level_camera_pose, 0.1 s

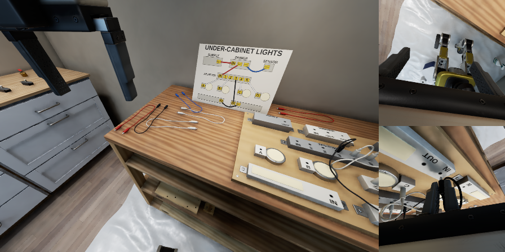R 478 326 83, -34 83 45, -80 -1 -60, 11. L -149 85 186, 0 100 0, 99 0 -15, 110. Base. Head 8 41. Camera 399, 0 66 75, 100 0 0
R619582271466583545420499440011 L463521296500600500599500485110 B500500500 E500500

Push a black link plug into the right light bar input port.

R619582271467582546419500441000
